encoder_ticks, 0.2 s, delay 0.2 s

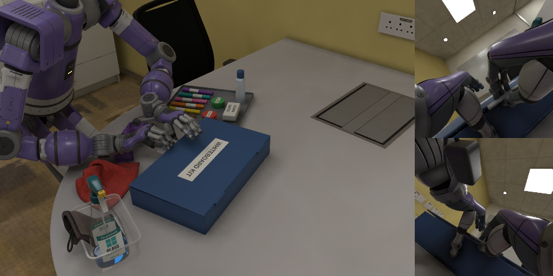R joints 12 31 -28 111 -112 -33 128, 468 -145 78, 90 13 -42, 42 7 91, 1, tips 16 39 124, 20 54 125, 5 55 124, -12 52 121. L joints 68 21 -86 98 -53 -48 99, 517 -119 78, 66 -41 -63, -54 32 -78, 96, tips 15 16 121, 21 -104 125, 4 -106 125, -12 -107 122. Torso joints 398. Base. Camera 966 -1146 847, -28 78 -56, 95 32 -4
2182,2402,1733,3311,778,1668,3504,1,16,39,124,20,54,125,5,55,124,-12,52,121,2824,2292,1070,3168,1446,1506,3173,96,15,16,121,21,-104,125,4,-106,125,-12,-107,122,398,0,0,2048

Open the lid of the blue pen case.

2160,2405,1752,3351,811,1697,3475,0,21,76,103,19,32,113,5,44,119,-11,48,119,2821,2283,1075,3138,1396,1514,3211,91,11,7,123,21,-105,124,4,-106,125,-12,-107,121,398,0,0,2048
